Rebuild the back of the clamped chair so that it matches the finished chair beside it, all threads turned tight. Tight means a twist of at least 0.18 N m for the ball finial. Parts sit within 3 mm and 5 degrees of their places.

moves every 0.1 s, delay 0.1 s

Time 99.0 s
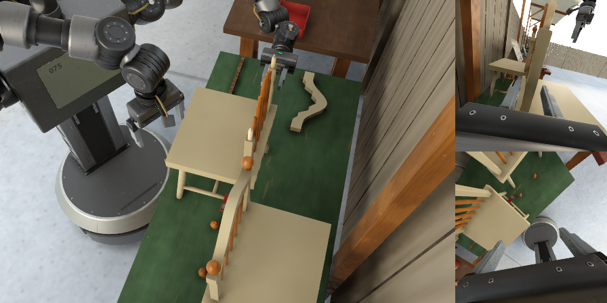C559 R461714394500600500425500434110e389633400 L534753459472501404404499528041e512714566

Le498503503
hold
hold
Le498501502
L500500500500500500512e496504504
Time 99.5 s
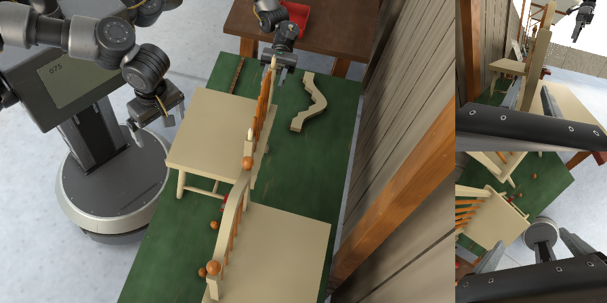C559 R461714394500600500425500434110e389633400 L534753459471501404404499529041e511715566

L506502510505498501500e490501511
L514506524512495501500
L522511533517493502500
L527514532519493502500
L529518528519493502500
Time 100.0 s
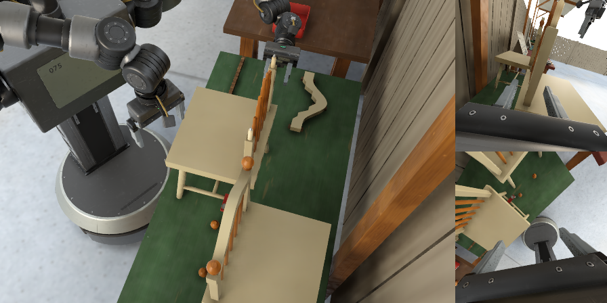C559 R461714394500600500425500434110e389633400 L540756469478516404403493521053e504713573

L531522526520493502500
L530524525519493502500
L530525525519493501500
L528527524519493501500
L528528524519493502500
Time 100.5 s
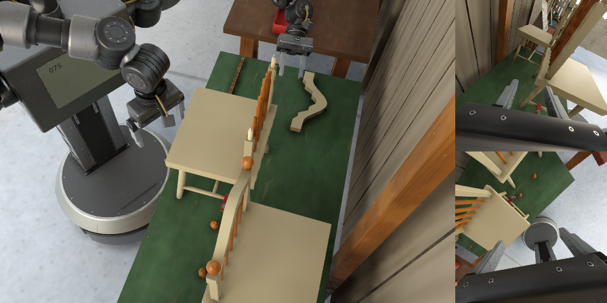C559 R461714394500600500425500434110e389633400 L554766480487543411401486508053e505710573

L527530523520492502500
L526531523520492502500
L525532522519493501500
L525533523519493502500
L524534522520493502500
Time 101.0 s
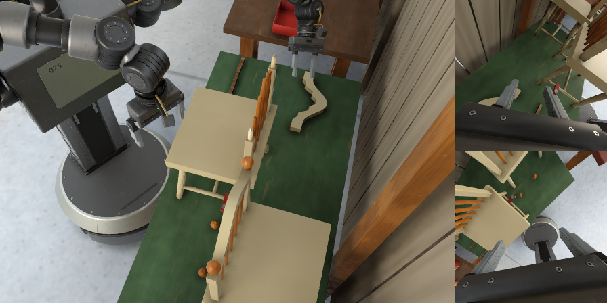C559 R461714394500600500425500434110e389633400 L567780492495569428402483490053e511712566

L523534522520493502500
L522534521519493501500
L523534522519493501500
L522535522520493502500e519511464
L522534522520493502500
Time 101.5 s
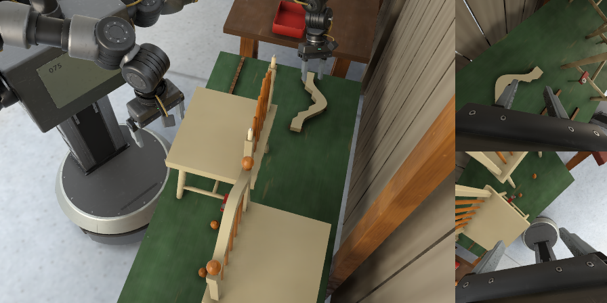C559 R461714394500600500425500434110e389633400 L579797504500588453405486474053e520720553

L523533521520492501500
L521535521520492501500
L518536518519493501500
L514538515519493502500
L510534511516494501500e509528431
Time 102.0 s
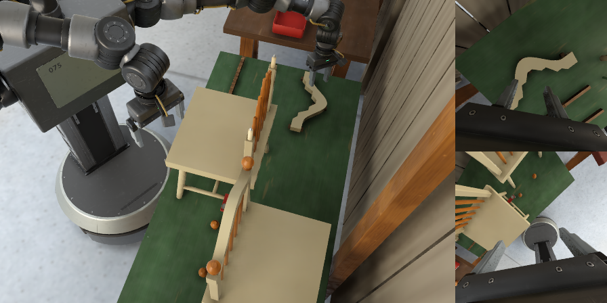C559 R461714394500600500425500434110e389633400 L588815514500599483409493458053e530727530

L508527506512497500500
L505518505507499499500
L503509501
hold
hold
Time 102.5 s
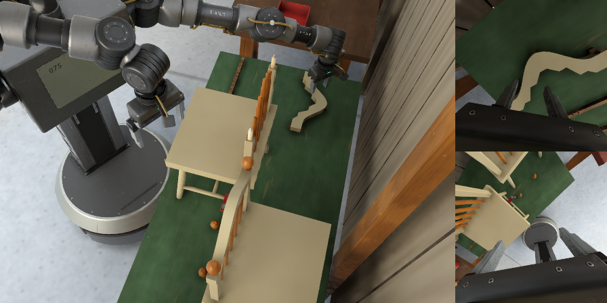C559 R461714394500600500425500434110e389633400 L591827518499600500412499452053e531738509

hold
hold
hold
L502510500
L502521500500499499500
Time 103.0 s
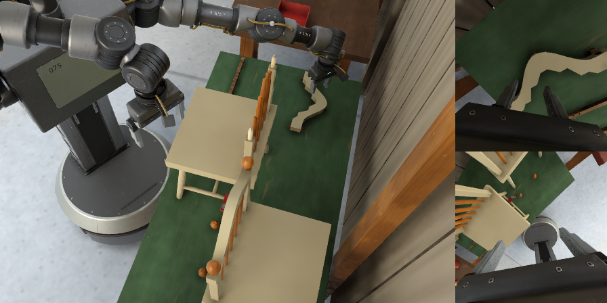C559 R461714394500600500425500434110e389633400 L591827517500600500412500453053e531738509

L501528500
L501526500
L500521500
L500515500
L501509500
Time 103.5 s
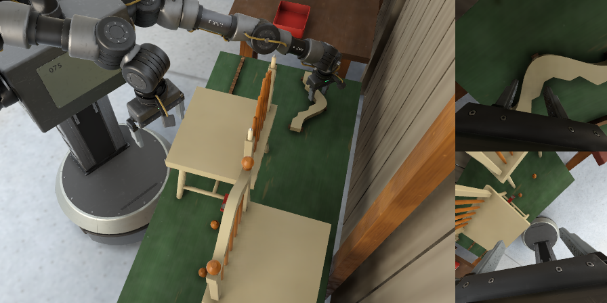C559 R461714394500600500425500434110e389633400 L592839517500600500412500452053e529747507

hold
hold
L500499500500500500460
L500499500500500500460
L500499500500500500460
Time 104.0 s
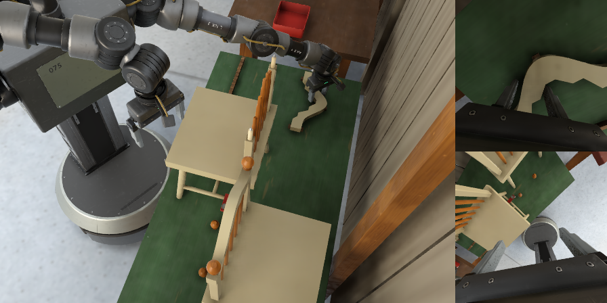C559 R461714394500600500425500434110e389633400 L592840517500600500412500452045e528749506

L500500500500500500460
L500500500500500500490
L500500500500500500490
L500500500500500500490
hold
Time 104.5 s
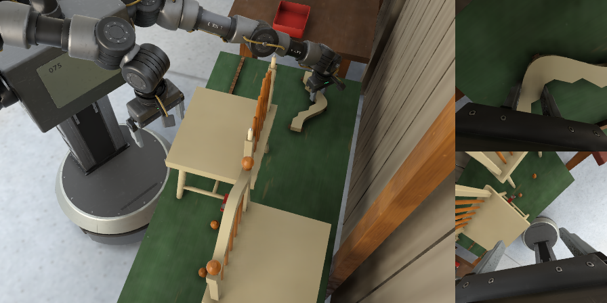C559 R461714394500600500425500434110e389633400 L592840517500600500412500452036e528749506

hold
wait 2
R498510493500506500460 L500484500500500499500e509473512
R496520487500513500460 L498468500499500498500e514450531
R494526483500516500460 L495458499498500496500
R493523484500515500460 L490457497498501495500
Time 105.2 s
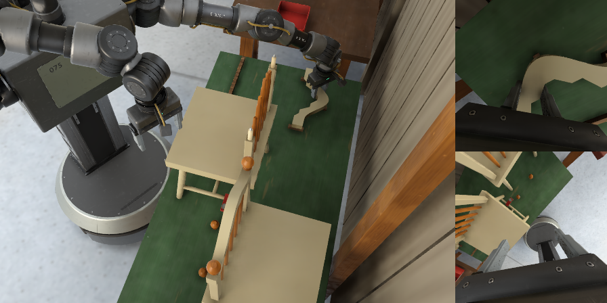C559 R460719390500600500418500442086e390634397 L592834518502600500412502452036e531740512

R494523485500514500471e503509478 L489456496497501493500
R494526484500516500500e504512473 L484454494497500492500e482470567
R494531480500519500500e504515471 L478451493496500490500
R493532479500520500500e505516471 L474448493496500489500
R492532479500520500500e505519468 L472449493496500489500
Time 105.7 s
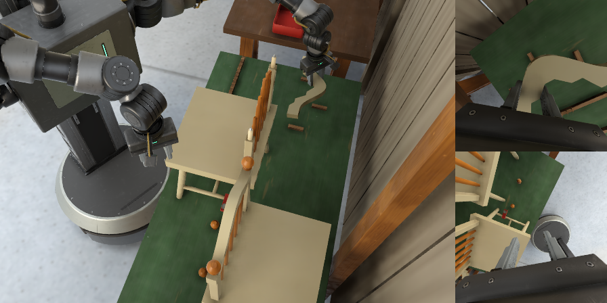C559 R457734381500600501404500471050e392641382 L583809515520598495413515452036e522718551

R493532480499520499500e504520468 L471451492496500490500
R494533479499520499500e504524467 L471452492496500490500
R493533479500520500500e503525468 L472453492496500490500
R493532479500520500500e503524472 L474456493497500491500
R493532479500520500500e502525473 L479465494498500494500
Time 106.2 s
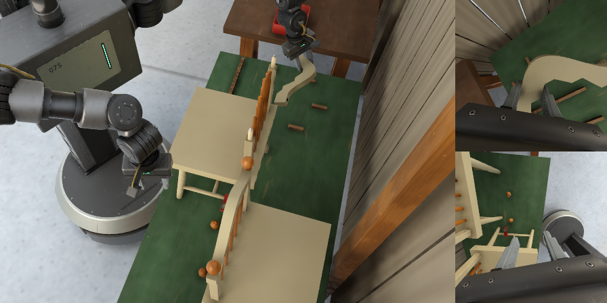C559 R454749371500600500400500502050e394650369 L570787512536593490417527451036e511714566

R493532479500520500500e501529471 L486476496499500496500
R494533479500519500500e501529473 L493489498499500499500
R494533479499519500500
R494532480499520500500e500527478
R493532480500521500500e497533474 L500500500
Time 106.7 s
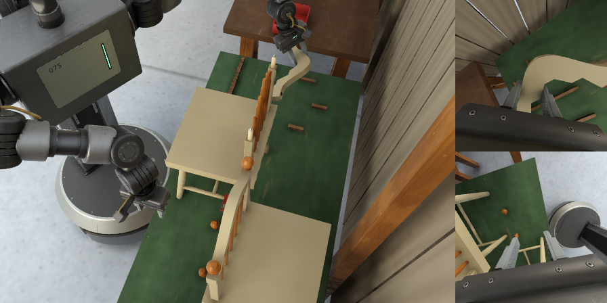C559 R451765361500600500407500536050e394663356 L565778510541591488418530451036e507713570

R493532479500520500500
R492533478500519500500
R493533479499520500500
R494532480500520499500
R494532480500520499500e494533482
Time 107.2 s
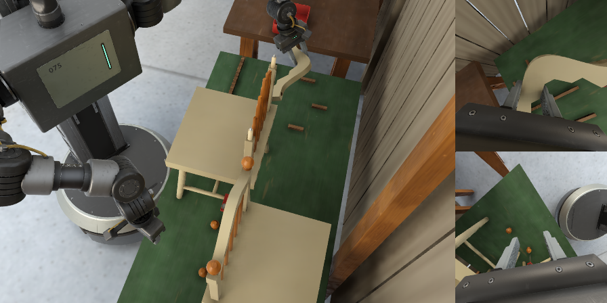C559 R447781351500600500425500566050e393678346 L565778510540591488418530451036e507713570

R493532479500520500500e493536482
R493533479500520500500e495533486
R493531480499519500500
R494527483499514500500
R495521487500508500500
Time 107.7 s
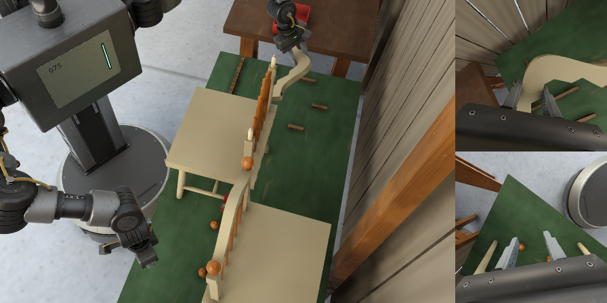C559 R444797341500600500451500587050e391694339 L565779510540591488418530451036e507713570

R497512492500504499500
R499504497
hold
hold
hold
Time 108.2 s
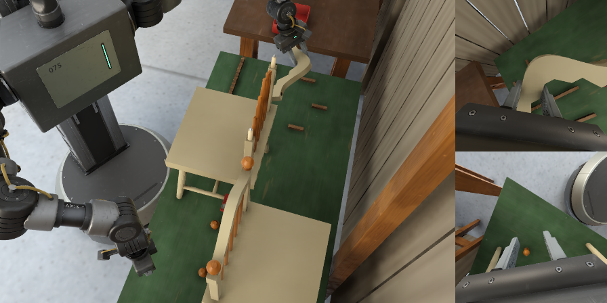C559 R443802338500600500456500590050e390699337 L565779510540591488418530451036e507713570

hold
hold
L499498499
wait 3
L499500500
R500501500
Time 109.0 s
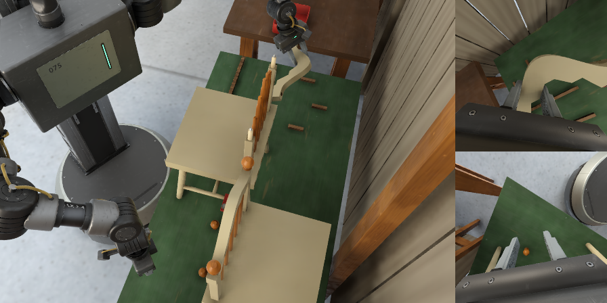C559 R443802338501600500455500590050e390699337 L565778510540591488418530451036e508713570

Re502499501 Le499495501
Re503498501 Le499491501
Re503497500 L500500500e499487501
Re503497500 Le500485501
Re504496500 Le500484500
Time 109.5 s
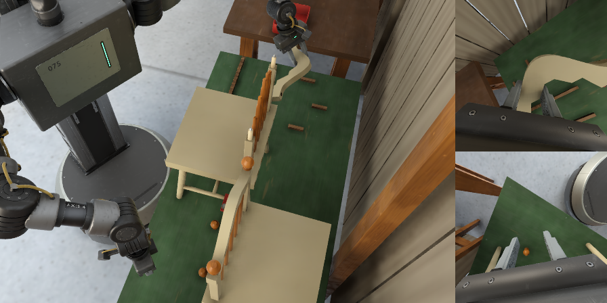C559 R443802338500600500455500590050e391698337 L565779510540591488418530451036e508710570

Re504496501 Le500482500
Re504495501 Le500481500
Re504496501 Le501481499
R500500500500500500500e504495501 Le501481499
Re504495502 Le502479498
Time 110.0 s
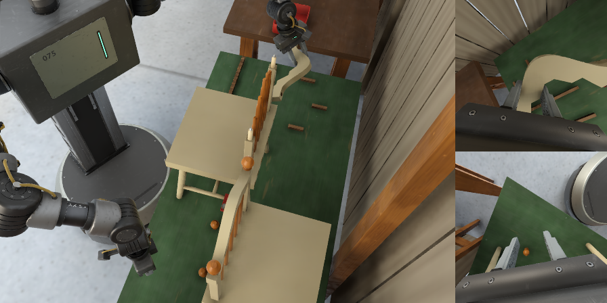C559 R443802338500600500455500590050e393695338 L565779510540591488418530451036e508700570

Re504495502 Le502479498
Re504495502 Le503480497
Re503495502 L499498500e503481497
Re503495502 Le502483498
R499499500e502496502 Le503486497
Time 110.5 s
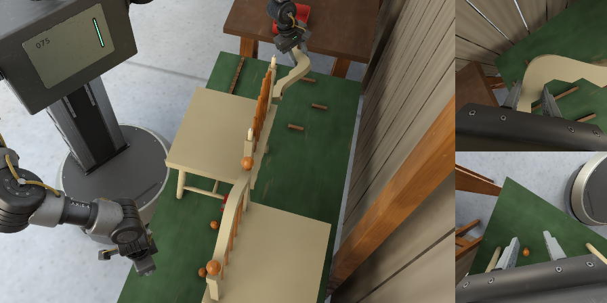C559 R443802338500600500455500589050e395693339 L565779510540591488418530451036e509692568

Re502496502 Le503487497
Re502496502 Le502489498
hold
hold
hold
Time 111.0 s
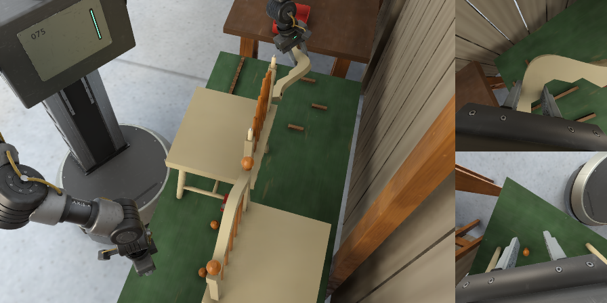C559 R443802338500600500455500589050e396691340 L565779510540591488418530451036e511686567

hold
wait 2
L500498499
R498499499 L500499498 B500500501
L500499498 B500500503
L500499498 B500500504
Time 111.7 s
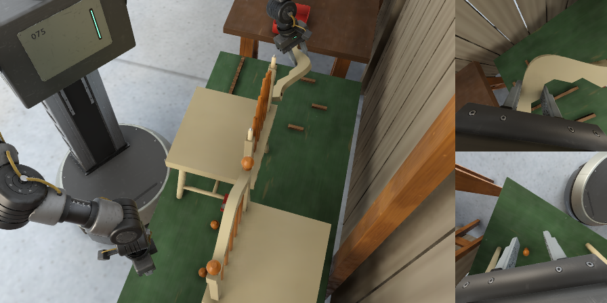C559 R443801338500600500455500589050e396691339 L565778510540591488418530451036e511686567

R498500499 L500499498 B500500505
R497500499500501500500 L500499496500501500500 B500500506
R495500498 L500499494 B500500507
R494500497500501500500 L501499492499501500500 B500500508
R493500496500502500500 L502499491499501500500 B500500509
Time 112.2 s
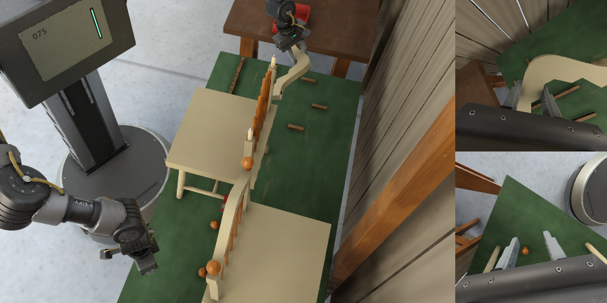C559 R444802339500600500454500589050e397691339 L565778512541591489419530450036e510687568

R492500496 L502499490500502500500 B500500511
R492499497500502500500 L502499488500502500500 B500500512
R490499496500502500500 L502499486500502500500 B500500513
R489500494500502500500 L502499485500502500500 B500500513
R487500493500502500500 L503499483500503500500 B500500514
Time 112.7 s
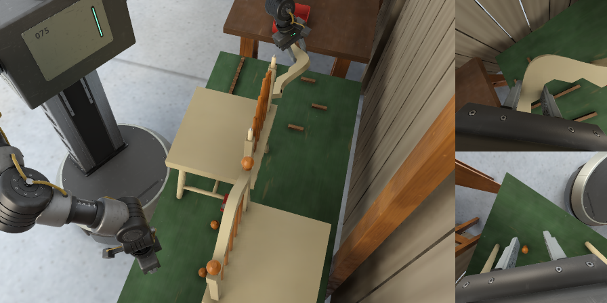C559 R446802339500600500453500588050e399690337 L564778514541591489420530449036e509688570

R487500494500503500500 L503499481500503500500 B500500515
R486500494500503500500 L504499481500503500500 B500500517
R485500494500503500500 L504499480499503500500 B500500517
R484499492500503500500 L504499480499503500500 B500500518
R483499492500504500500 L504499477500504500500 B500500519
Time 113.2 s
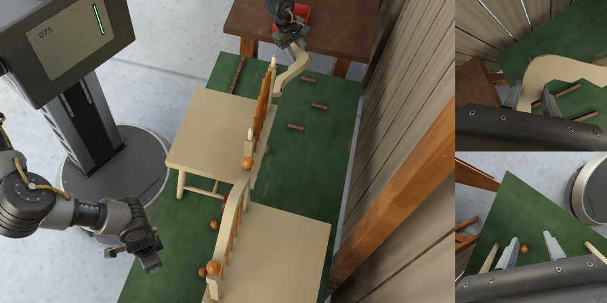C559 R447802340500600500453500588050e401690335 L564778515541591489420530448036e508689572

R482500491500504500500 L504499476500504500500 B500500520
R482501491500504500500 L505499474500504500500e514500482 B500500520
R481500490500504500500 L505499474500504500500 B500500521
R480500491500504500500 L506499473500504500500 B500500522
R479500490500504500500 L505500473500504500500 B500500523
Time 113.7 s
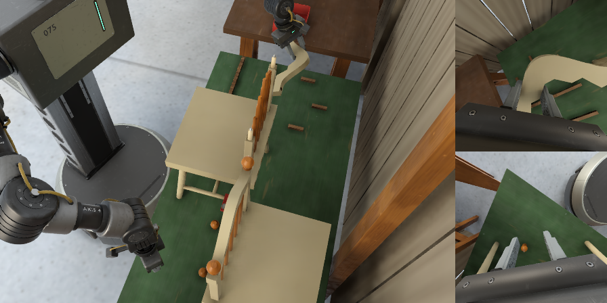C559 R448801340500600500452500588050e404689331 L564778516541591490420530448036e508690573

R478500489500505500500 L506499471499504500500 B500500523
R478500489500505500500 L506498470499505500500 B500500524
R477500489500505500500 L506498468500505500500 B500500524
R477500489500505500500 L506499468500505500500 B500500525
R476500488500505501500 L507499467500505500500 B500500525
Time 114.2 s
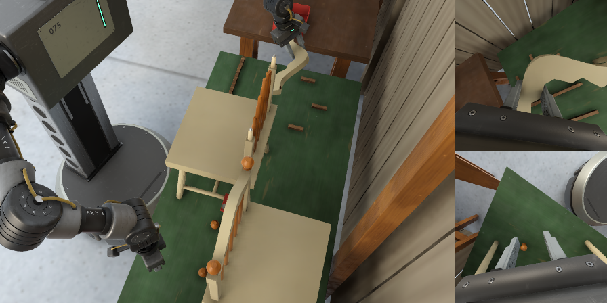C559 R449802341501600500452501588050e406688328 L564778518541591490421530447036e506691574

R476500488500505501500 L507499468500505500500 B500500525
R475499487500505500500 L507499466500505500500 B500500525
R475499488500505500500 L507499466499505500500e515499476 B500500526
R475500488500505500500 L507498466499506500500 B500500526
R475500488500505500500 L507499466500506500500 B500500526
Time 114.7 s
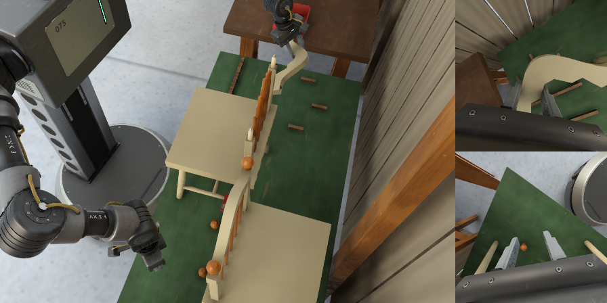C559 R449801341500600500451500587050e409688324 L563778518541591490421530447036e505693574

R474500487500505500500 L507500465500505500500 B500500526
R475500487500506500500 L507499465500505500500 B500500526
R475500487501506500500e479497490 L507499465500505500500 B500500526
R474500487501506500500 L507498464500506500500 B500500527
R474500488500505500500 L507499465499506500500 B500500526
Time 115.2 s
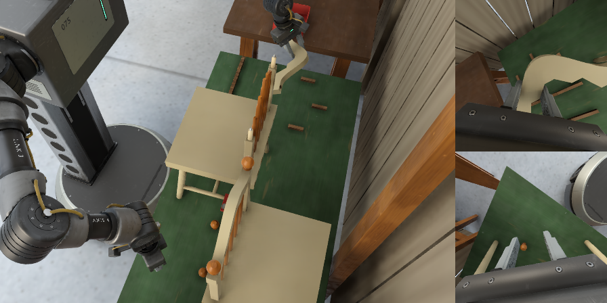C559 R449802341500600500451500587050e412687321 L563779518541591490421530447036e503693573

R474500488500505500500 L508499465499506500500 B500500526
R474500487500505500500 L507499465500505500500 B500500525
R474500487500506500500 L507499465500505500500 B500500525
R475500487500505500500 L507499466500505500500 B500500525
R475500488500505500500 L507499466500505500500 B500500525
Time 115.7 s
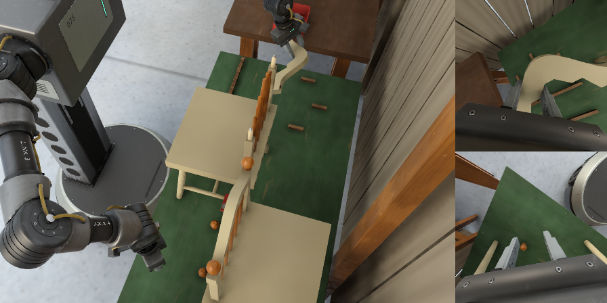C559 R449802341500600500452500587050e413686319 L563778518541591490421530447036e500694572

R476500489500505500500 L507499467500505500500 B500500524
R476500488500505501500 L507499467500505499500 B500500524
R476500487500505501500 L507499467499505499500 B500500524
R476500488500505500500 L507499468499505500500 B500500522
R476499489500505500500 L507499469500505500500 B500500521
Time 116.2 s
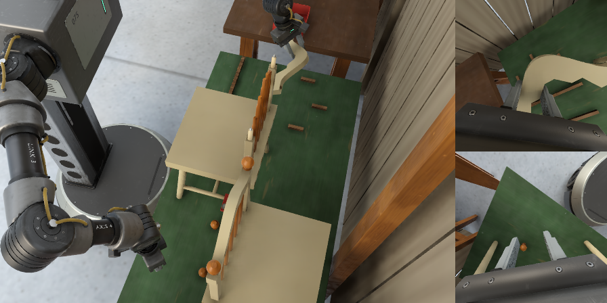C559 R449802341500600500451500587050e415686317 L564778518541590490421530447036e497696570

R478499489500505500500 L506499469500505500500 B500500521
R479500489500505500500e478497493 L506499470500505500500 B500500521
R479501490500505500500e479498494 L506500472500504500500 B500500520
R479500490500504500500e478500495 L505500472500504500500 B500500519
R480500491500504500500 L505500473500504500500 B500500519
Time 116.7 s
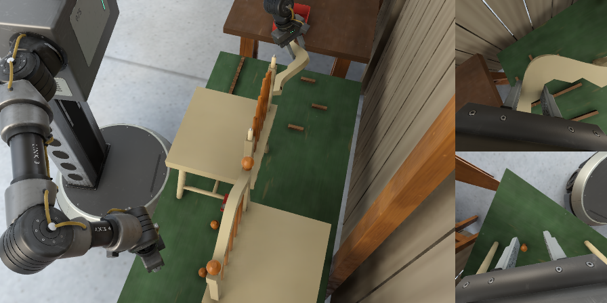C559 R448802340500600500452500588050e414686316 L564778517541591490421530447036e494696566

R481500491500504500500 L505498474500504500500 B500500517
R482500491500504500500 L505498475500504500500 B500500517
R482500491500504500500 L505499476499504500500 B500500516
R483500492500503500500 L505499478499504500500 B500500515
R484500492500503500500 L504499479500503500500 B500500514
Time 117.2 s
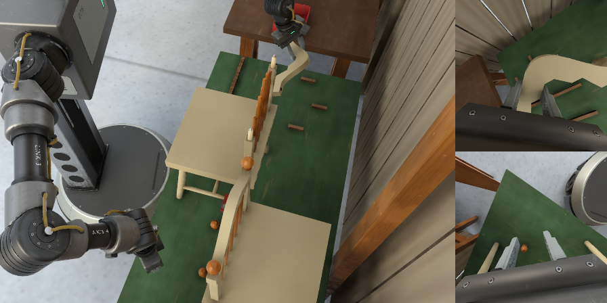C559 R447802340500600500453500588050e413687315 L564778516541591489420530448036e492696562

R485499493500503500500 L504499479500503500500 B500500513
R486500493500503500500 L504499480500503500500 B500500512
R487500494500503500500 L503499482500503500500 B500500510
R488500494500503500500 L503499484500503500500 B500500509
R489499495 L503499485 B500500508
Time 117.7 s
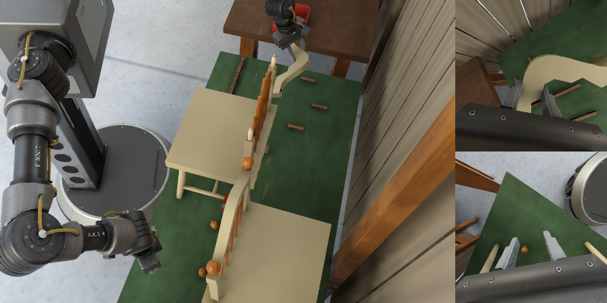C559 R446802339500600500453500588050e410688315 L564778514541591489419530449036e490696558

R490500495499502500500 L503499487499502500500 B500500508
R492500496 L502499488 B500500506
R493500497500502500500 L501500491500501500500 B500500505
R493499497 L501500491500502500500 B500500504
R494500497500501500500 L501499493
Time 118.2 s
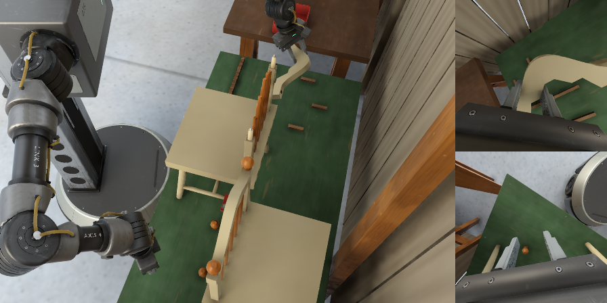C559 R445802339500600500454500589050e408689315 L565778512540591489419530449036e489697555

R495500498500501500500 L501499494 B500500501
R496500499 L501499495
R497500499 L501499496500501500500
R498500499 L500499497
hold
